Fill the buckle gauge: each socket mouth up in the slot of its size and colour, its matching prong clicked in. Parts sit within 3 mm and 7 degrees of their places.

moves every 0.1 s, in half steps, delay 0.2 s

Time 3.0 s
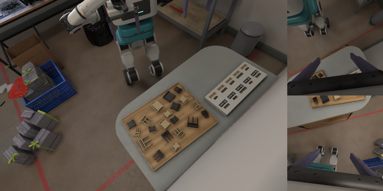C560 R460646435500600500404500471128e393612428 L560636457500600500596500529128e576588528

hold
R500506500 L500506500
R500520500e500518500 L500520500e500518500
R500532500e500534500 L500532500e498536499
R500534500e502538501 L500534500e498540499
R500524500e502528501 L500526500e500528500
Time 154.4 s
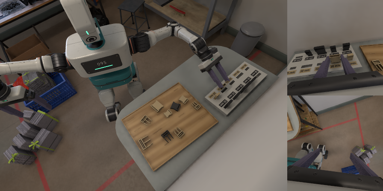C560 R353653323500600500403500477128e300620365 L596689369554554435423501437045e532674478

hold
L500500500
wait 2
L500504500
L500510500501500498500
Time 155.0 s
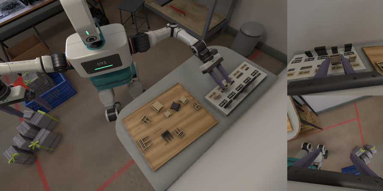C560 R353653323500600500403500477128e300620365 L598691368555550433423501437045e530676479

L500512500
L498510499
L498510499
L500510500
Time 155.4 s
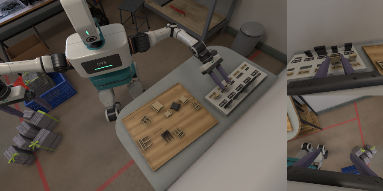C560 R353653323500600500403500477128e300620365 L598692368555550433423501437045e530677479

L502510501
L500514500
L500514500
L500510500
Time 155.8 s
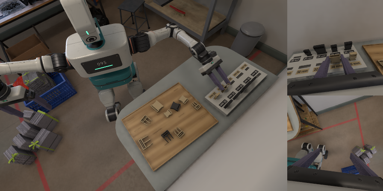C560 R353653323500600500403500477128e300620365 L598695368555550433422501437045e530677479

L500506500
L500504500
hold
hold
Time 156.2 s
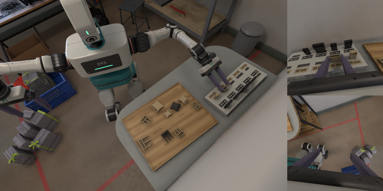C560 R353653323500600500403500477128e300620365 L598697368555550433423501437045e529678479

L500500500500500500514
L500500500500500500508
hold
hold
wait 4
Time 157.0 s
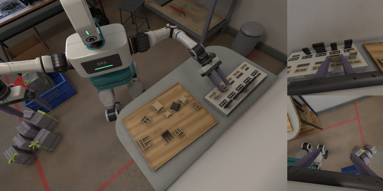C560 R353653323500600500403500477128e300620365 L598697368555550433423501437052e529678479

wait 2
L496490505
L492480509502500501500
L483476508503506503500
L477480503507514505500
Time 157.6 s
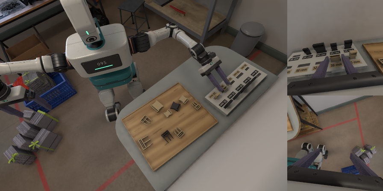C560 R353653323500600500403500477128e300620365 L597696368555550433423501437053e529677480

L467484495512522507500e513474499
L460490487515530511500e520474493
L455494483515532511500e522476490
L452496484516534509500e524478484
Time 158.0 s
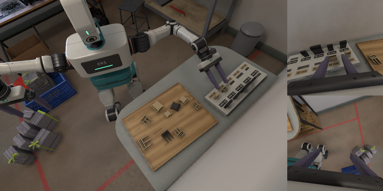C560 R353653323500600500403500477128e300620365 L591692368544557431415502447053e530673481

L452496484517534507500e528478479
L453496482517534505500e529482478
L453498482519532506500e531482472
L455498483520532504500e533480468
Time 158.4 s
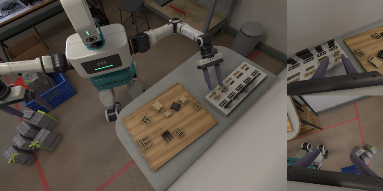C560 R353653323500600500403500477128e300620365 L581691365523568430404501470053e535668478

L455498483518532503500
L455500483519532501500
L453500482520534500500
L452500484520534500500
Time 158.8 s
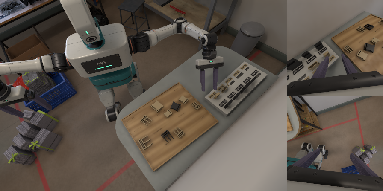C560 R353653323500600500403500477128e300620365 L572690362506576436400501492053e542664471

L455500483520532500500
L455500483519532497500
L453500482519532497500
L453500482518532494500
